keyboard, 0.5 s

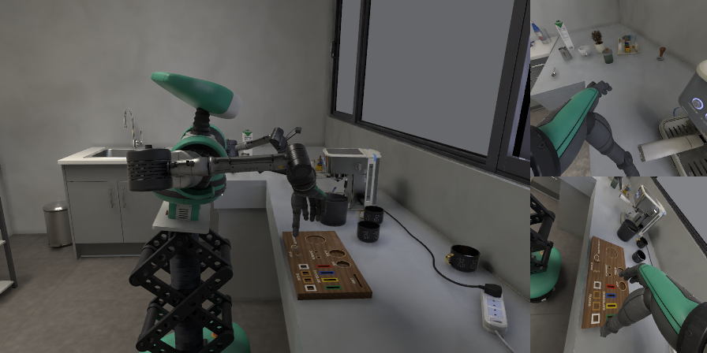R 102 354 855, 0 100 0, 39 0 92, 96, tips 15 -12 123, 21 106 124, 4 106 125, -13 107 122, -28 104 102. L 155 376 1630, 49 87 2, 6 -1 -100, 96, tips 15 36 106, 21 -129 107, 4 -130 108, -13 -131 105, -31 -125 83. Base. Camera 1395, 0 25 97, 100 -1 0

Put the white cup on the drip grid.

B -2 120 4.3
